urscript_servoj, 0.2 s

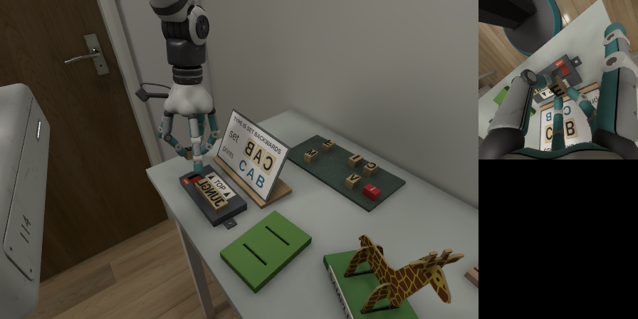R joints -38 39 115 2 38 29, 385 267 110, -17 -11 -98, 98 12 -18, 31, tips 0 -22 146, 100 -32 140, 14 19 147, -14 20 146, -99 -32 140. Torso joints 832. Base. Camera 267 -270 482, 31 73 -61, 89 -45 -7
servoj([-0.6709, 0.6731, 1.9999, 0.0367, 0.6678, 0.5056])
rq_move(205)
set_thumb([0.000, -0.022, 0.146])
set_index([0.100, -0.032, 0.140])
set_middle([0.014, 0.019, 0.147])
set_ring([-0.014, 0.020, 0.146])
set_little([-0.099, -0.032, 0.140])
set_torso([0.832])
set_base([0.000, 0.000, 0.0000])

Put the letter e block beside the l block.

servoj([-0.6722, 0.7576, 1.9773, 0.0508, 0.6028, 0.4931])
rq_move(229)
set_thumb([0.000, -0.018, 0.145])
set_index([0.099, -0.032, 0.140])
set_middle([0.012, 0.016, 0.145])
set_ring([-0.013, 0.018, 0.145])
set_base([0.000, 0.000, 0.0001])
